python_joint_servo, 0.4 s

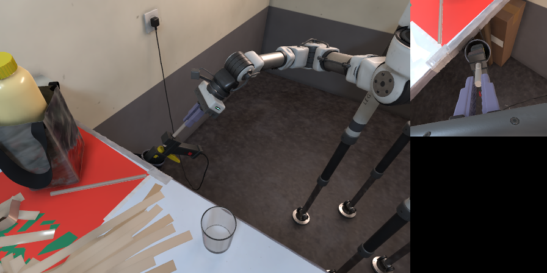R joints 92 71 -86 125 -121 64 -154, 736 -173 841, 68 8 -73, 11 -99 0, 10. Torso joints 560. Camera 803 427 1387, -14 -69 -71, -98 19 1
arm.servo_j([1.599, 1.247, -1.502, 2.178, -2.118, 1.123, -2.680])
arm.gripper.move(0.010)
torso.move(0.560)

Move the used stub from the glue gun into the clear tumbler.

arm.servo_j([1.622, 1.262, -1.484, 2.207, -2.090, 1.136, -2.679])
arm.gripper.move(0.009)
